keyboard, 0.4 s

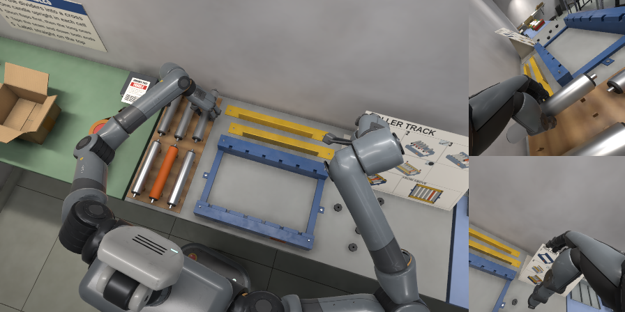R 292 763 331, 0 100 0, 46 0 89, 96, tips 17 -13 122, 29 106 124, 6 107 125, -18 107 121. L -116 1136 611, 0 100 1, -95 0 30, 31, tips 17 -24 123, 26 -72 124, 6 -72 124, -13 -42 57. Base. Camera 1221, -1 93 36, 100 1 0

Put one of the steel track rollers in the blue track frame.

L> d63 r23 s58 x15 thumb -1 1 1 middle 0 0 1 ring 0 -2 -1
